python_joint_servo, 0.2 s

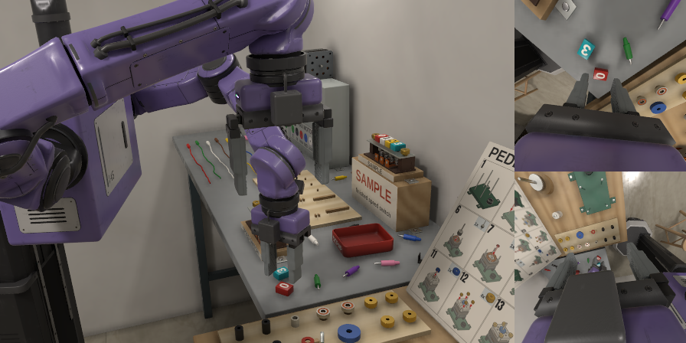R joints 157 61 45 97 72 130 -124, 450 -369 313, 0 0 -100, -97 -23 0, 94. L joints 104 -14 67 68 90 85 106, 446 -153 48, 0 0 -100, 82 -57 0, 42. Torso joints 698. Base. Camera 441 -968 545, -3 94 -35, 100 1 -6
right.servo_j([2.740, 1.071, 0.777, 1.689, 1.251, 2.276, -2.162])
right.gripper.move(0.094)
left.servo_j([1.821, -0.239, 1.168, 1.194, 1.562, 1.480, 1.855])
left.gripper.move(0.042)
torso.move(0.698)
base.move(0.000, 0.000, 0.000)

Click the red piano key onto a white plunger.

left.servo_j([1.772, -0.250, 1.143, 1.182, 1.543, 1.441, 1.875])
